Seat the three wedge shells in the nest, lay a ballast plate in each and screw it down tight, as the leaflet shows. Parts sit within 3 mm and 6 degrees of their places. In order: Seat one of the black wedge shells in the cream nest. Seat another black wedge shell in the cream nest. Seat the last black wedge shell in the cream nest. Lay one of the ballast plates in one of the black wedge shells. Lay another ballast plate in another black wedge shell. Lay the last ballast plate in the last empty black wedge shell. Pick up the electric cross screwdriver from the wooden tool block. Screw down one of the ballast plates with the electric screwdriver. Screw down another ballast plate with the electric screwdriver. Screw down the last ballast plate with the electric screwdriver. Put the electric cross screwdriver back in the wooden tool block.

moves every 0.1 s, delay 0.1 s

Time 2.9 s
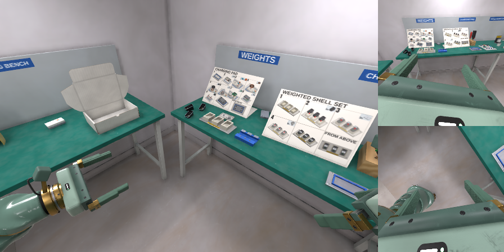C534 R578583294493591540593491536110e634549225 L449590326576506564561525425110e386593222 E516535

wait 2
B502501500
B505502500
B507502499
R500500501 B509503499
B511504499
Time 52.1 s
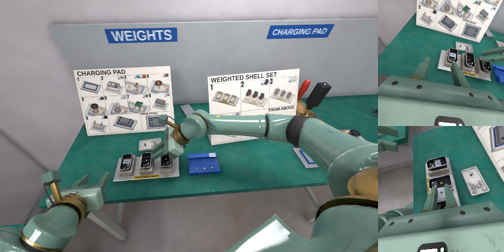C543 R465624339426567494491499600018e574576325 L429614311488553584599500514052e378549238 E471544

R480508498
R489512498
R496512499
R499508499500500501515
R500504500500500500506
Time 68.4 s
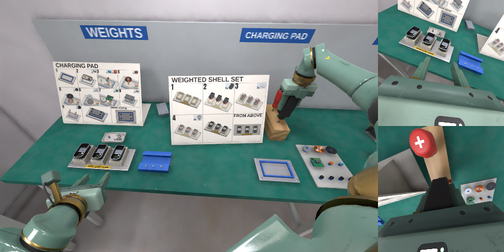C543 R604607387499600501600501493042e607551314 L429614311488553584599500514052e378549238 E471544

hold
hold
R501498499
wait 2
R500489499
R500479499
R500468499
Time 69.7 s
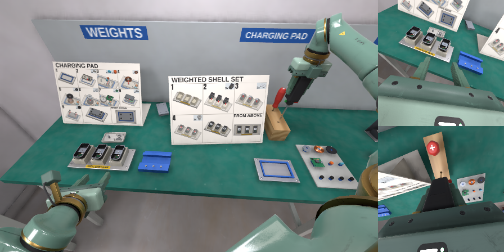C543 R603586386499600501600501494042e607545315 L429614311488553584599500514052e378549238 E471544

R471493470500488500500
R465498464500486500500
R461501462499486501500
R459502464499486501500
R459503468499485501500
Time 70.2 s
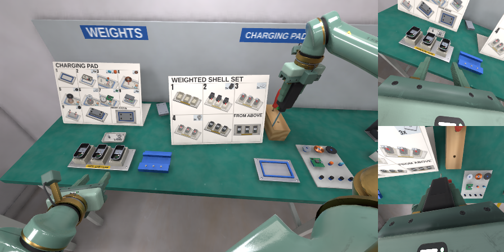C543 R586584369500600501599500517042e616540305 L429614311488553584599500514052e378549238 E471544

R459504472499484501500
R459505476499483501500
R459506479499483500500
R458507481500482500500
R457507482500482501500 L500500501
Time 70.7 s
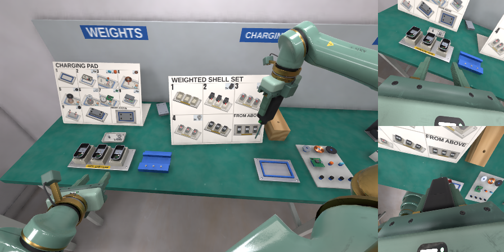C543 R564587356500600500589499546042e616541305 L429614311488553584599500514052e378549238 E471544

R456507483499482501500 L503502507
R456507483499482500500 L506504514500501500504
R456507483500482500500 L508505521500502500500
R456507483500482500500 L509506526500502500500
R456507483500482500500 L511507527500502500497
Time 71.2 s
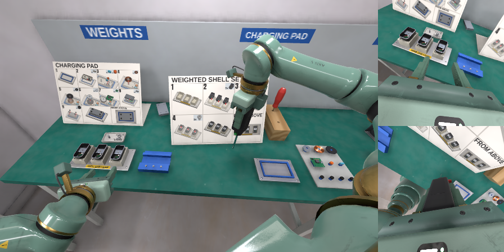C543 R541592347500600500568499573042e606550316 L431616319490553584599500512056e381550242 E471544

R456508484500482501500 L511507527500503500500
R457507484500482501500 L510507527
R457507483500482500500 L510506526500502500500
R459507484500484500500 L509505522500502500500
R463506485500485501500 L506504516
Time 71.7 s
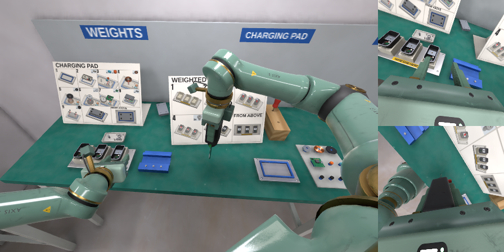C543 R517597338501600500540499592042e588557327 L437620334493553585600500508053e389552252 E471544

R472503489500488501500 L503502508500501500504
R482502492500493500500
R491500496500497500500
L501499499500500500497
hold
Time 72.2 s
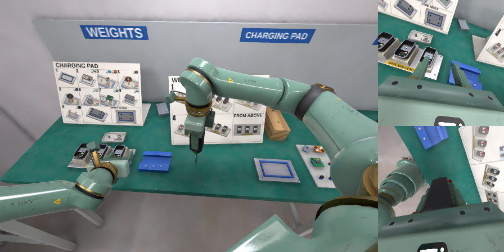C543 R506599334501600500525500597042e576559331 L438621337494553585600500507057e392552255 E471544

hold
hold
hold
B501502500
B504507498
L499500499 B508515496
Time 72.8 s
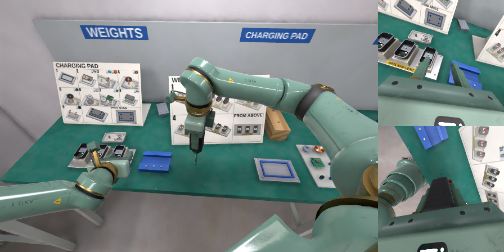C543 R506599334500600500525500597042e576559331 L438621337494553585600500507054e392552255 E471544

B512523495
B516530493
B520536491
B522540490
B523543490
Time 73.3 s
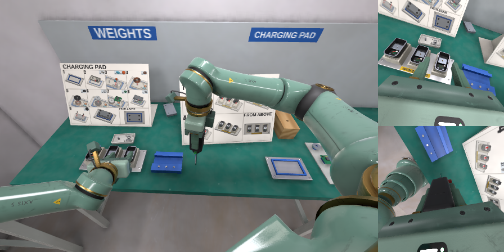C543 R506599334501600500525500597042e578559332 L438621337494553585600500507054e394553255 E471544

B525545490
B525545489
B524544490
B522541491
B519536491
